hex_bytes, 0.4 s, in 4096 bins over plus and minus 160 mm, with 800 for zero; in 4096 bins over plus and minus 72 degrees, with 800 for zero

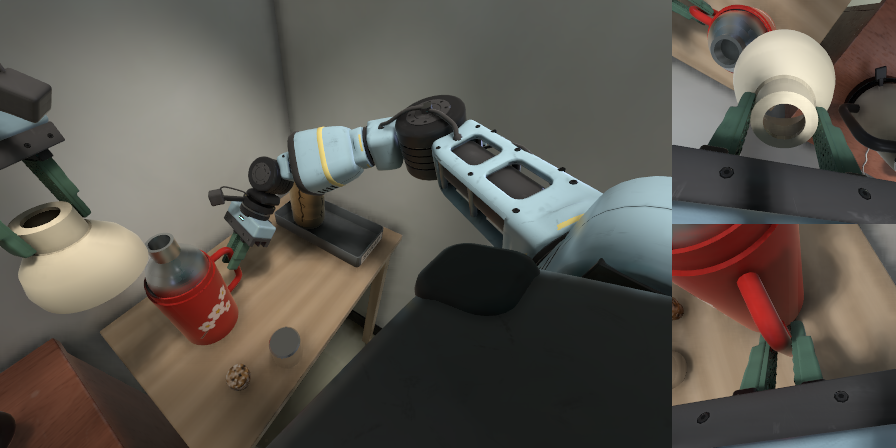R -230 460 358, -48 76 -44, -68 0 73, 15. L -312 199 204, 0 100 -1, -25 -1 -97, 52. Base. Camera 567, 0 70 72, 100 0 0

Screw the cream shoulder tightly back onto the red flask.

800800800800800800FFF89748D990800800800A4C800800800
